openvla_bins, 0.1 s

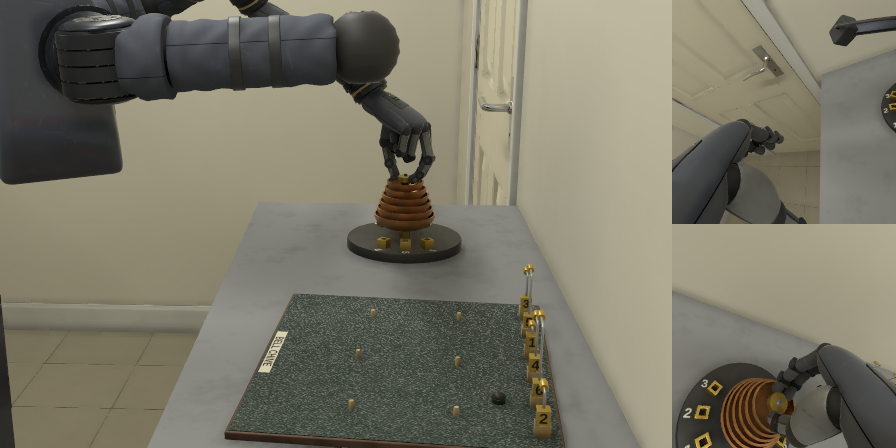R 112 -82 1560, 0 96 29, 90 13 -42, 18, tips 15 30 124, 23 63 126, 7 62 125, -10 43 56, -22 41 51. L -85 -261 1723, 0 96 28, -88 13 -45, 96, tips 15 12 123, 21 -106 124, 4 -106 125, -13 -107 122, -28 -104 102. Base. Camera 491, 0 -96 -29

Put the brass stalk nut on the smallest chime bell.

128 128 128 127 163 138 8 128 128 128 128 128 128 128 128 128 128 128 128 128 128 128 128 128 128 128 128 128 255 128 128 128 128 128 128 128 128 128 128 128 128 128 128 128 128 128 128
